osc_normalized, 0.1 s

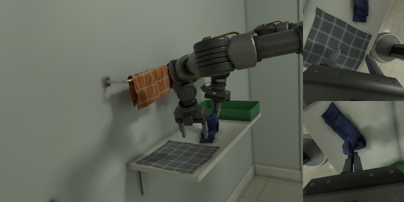R 636 -62 899, 13 8 -99, 98 -19 12, 5. L 598 228 911, 6 -33 -94, -98 -19 0, 76. Base. Camera 41 1253 1339, 57 -79 -23, -82 -56 -12

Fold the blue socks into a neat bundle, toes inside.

[-0.012, -0.038, 0.007, 0.007, 0.019, -0.041, 0.88, 0.000, 0.000, 0.000, 0.000, 0.000, 0.000, -0.39, 0.000, 0.000, 0.000]
